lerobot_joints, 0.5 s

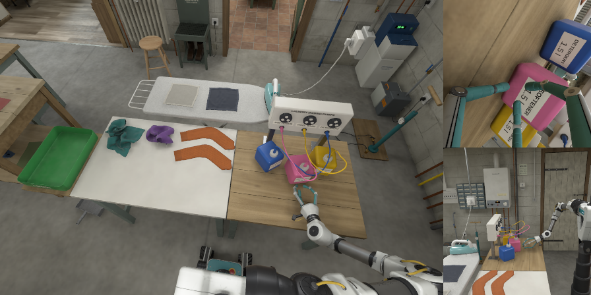R joints 51 76 -112 103 -61 -41 143, 529 -360 50, 89 10 -44, 44 5 90, 31, tips 0 -22 200, 19 11 199, -19 11 199. Torso joints 460. Base. Camera 45 -1 1151, 53 9 -85, 15 -99 -1
{"j1.pos": 50.6, "j2.pos": 75.9, "j3.pos": -112.2, "j4.pos": 103.3, "j5.pos": -61.0, "j6.pos": -41.4, "j7.pos": 142.9, "grip.pos": 18, "thumb_x.pos": 0.0, "thumb_y.pos": -22.1, "thumb_z.pos": 199.5, "index_x.pos": 19.4, "index_y.pos": 11.3, "index_z.pos": 199.4, "middle_x.pos": -18.9, "middle_y.pos": 11.0, "middle_z.pos": 199.1, "t1.pos": 460.3, "forward.pos": 0.0, "left.pos": 0.0, "turn_left.pos": 0.0}

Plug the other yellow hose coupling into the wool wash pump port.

{"j1.pos": 51.8, "j2.pos": 73.4, "j3.pos": -110.7, "j4.pos": 100.4, "j5.pos": -58.6, "j6.pos": -39.0, "j7.pos": 142.0, "grip.pos": 18, "thumb_x.pos": 0.0, "thumb_y.pos": -22.2, "thumb_z.pos": 199.5, "index_x.pos": 19.4, "index_y.pos": 11.4, "index_z.pos": 199.3, "middle_x.pos": -19.0, "middle_y.pos": 11.0, "middle_z.pos": 199.0, "t1.pos": 460.3, "forward.pos": 0.0, "left.pos": 0.0, "turn_left.pos": 0.0}
